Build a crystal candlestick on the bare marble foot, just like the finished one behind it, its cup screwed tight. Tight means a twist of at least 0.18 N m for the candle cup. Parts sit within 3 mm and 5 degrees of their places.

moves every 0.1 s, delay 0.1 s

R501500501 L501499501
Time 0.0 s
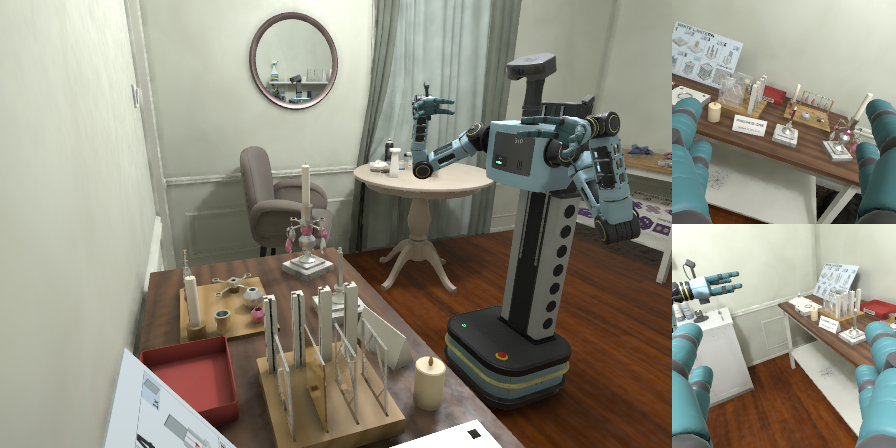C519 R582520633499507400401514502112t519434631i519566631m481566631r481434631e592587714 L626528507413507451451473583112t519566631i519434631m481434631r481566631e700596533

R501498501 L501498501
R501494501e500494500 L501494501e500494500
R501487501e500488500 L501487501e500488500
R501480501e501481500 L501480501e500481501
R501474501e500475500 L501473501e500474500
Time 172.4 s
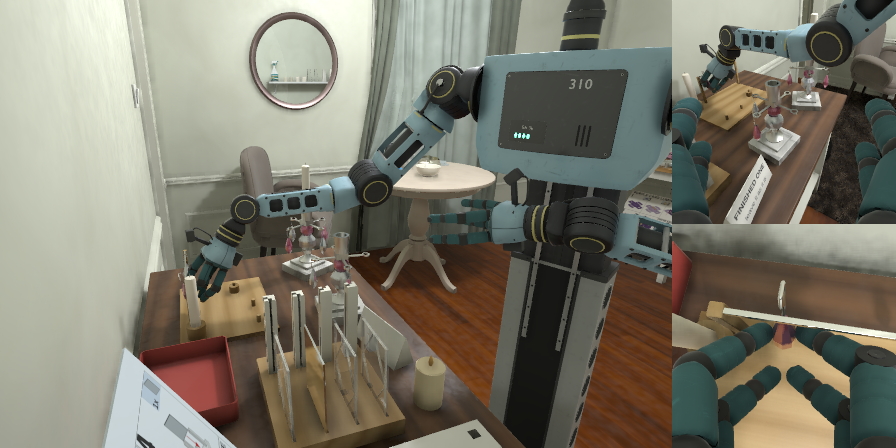C519 R417611456452582468448503586015t519485631i519516631m481510630r481490630e517554493 L552558430425517563564500577112t519566631i519434631m481434631r481566631e667561377

R504510501t500501500m500502500r500498500
R507506502i500497499
R510503503
R514501505
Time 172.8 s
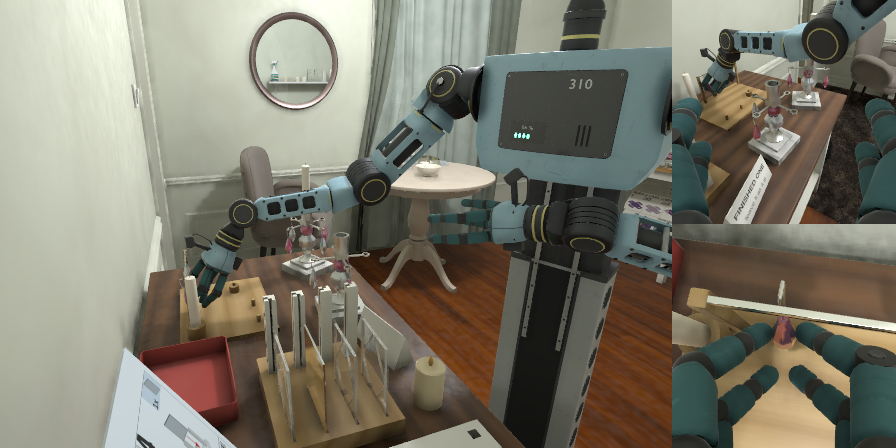C519 R418614456453583468448504586015t519484631i519516631m481512630r481488630e516554492 L552558430425518563564500577112t519566631i519434631m481434631r481566631e667561377

R517499506t500503499i500496499m500499500r500501500
R520496507m500498500r500502500
R522491508t500504499i500495499
R523483508t500503499
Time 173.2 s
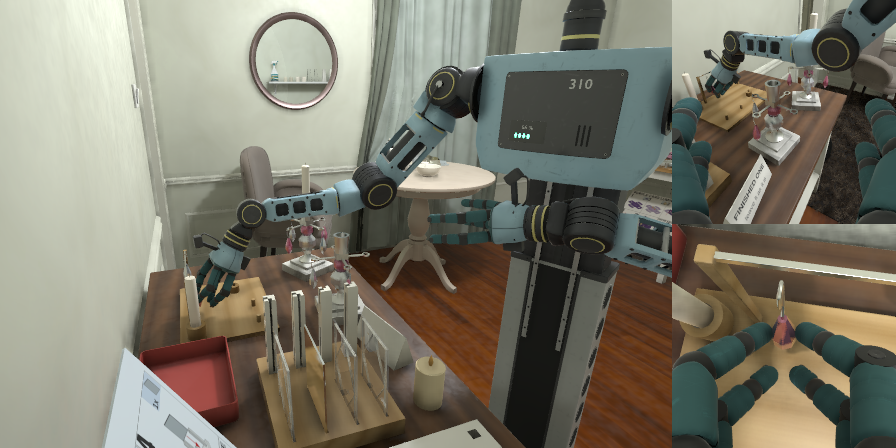C519 R422614458453583468448503586015t519485631i519516631m481511630r481488630e521557496 L552558430425517563564500576112t519566631i519434631m481434631r481566631e667561377

R526475507500499500500i500496499
R530468506500496501500t500502500i500497499m500501500r500499500
R537463504499490502500t500501500
R547458500498483504500m500502500r500498500e531505536
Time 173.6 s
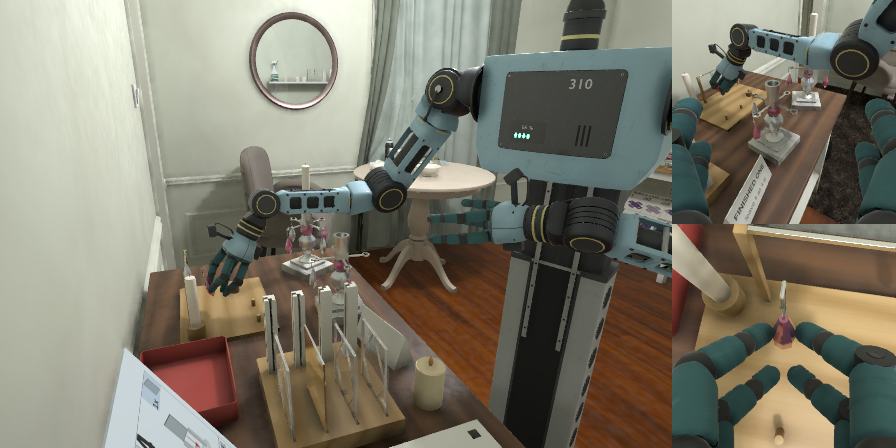C519 R430608461453582468448503585015t519485631i519516632m481510630r481489630e529561502 L552558430425517563564500576112t519566631i519434631m481434631r481566631e667561377

R555454497496477505500
R559451495495474506500i500498499
R561450494495472505500
R562450494494471505500
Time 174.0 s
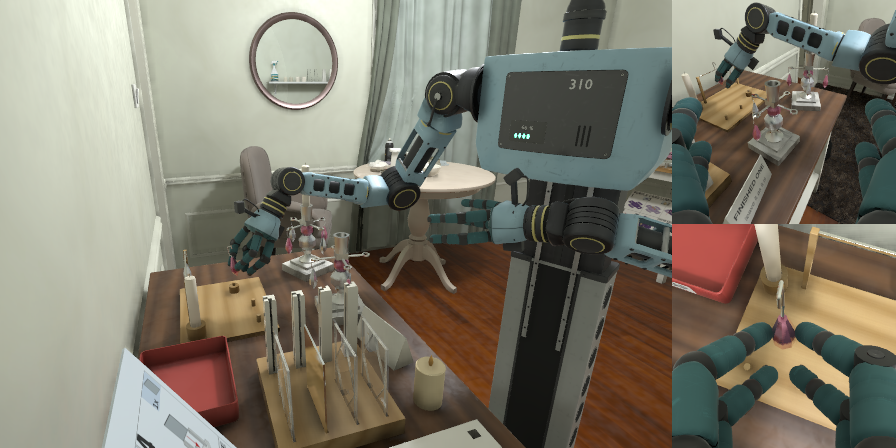C519 R446594460456579456431502572015t519484632i519516631m481512630r481487630e539563514 L552558431425517564564500576112t519566631i519434631m481434631r481566631e667561377

R562451494494471504500
R562451494493471504500
R562452496493471504500
R564455500492470503500
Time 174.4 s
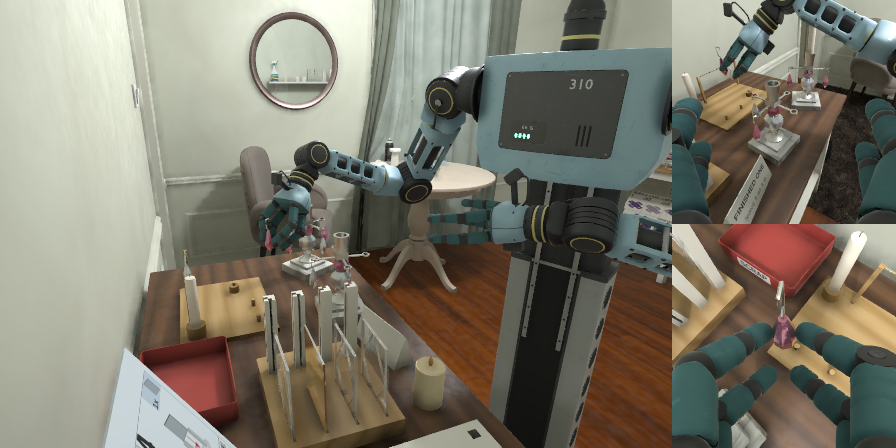C519 R466578459468573440412501548016t519484632i519516631m481512630r481487630e549561524 L552558430425517563564500576112t519566631i519434631m481434631r481566631e667561377

R564464509492468502500
R563478522491467502500
R557494531491469501500
R545509534492474501500
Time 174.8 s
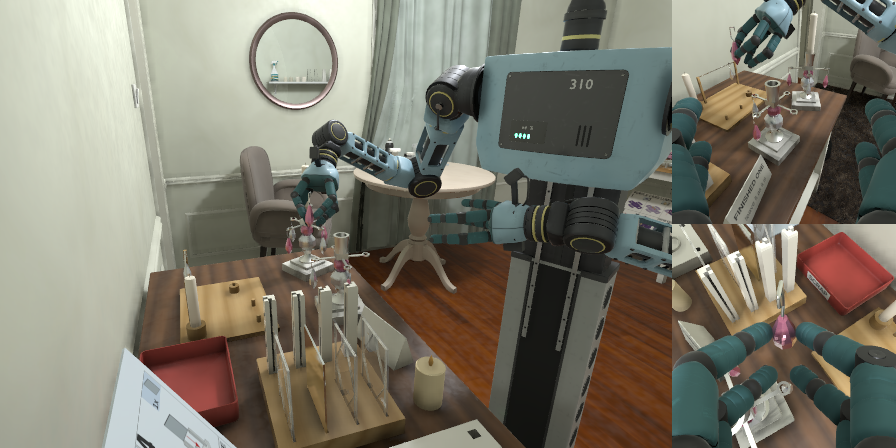C519 R487565461488567427401500516016t519484631i519516631m481512630r481487630e557558530 L552558430425517563564500576112t519566631i519434631m481434631r481566631e667561377

R531519528494481500500
R518524519
R509523510499494499500
R504515504
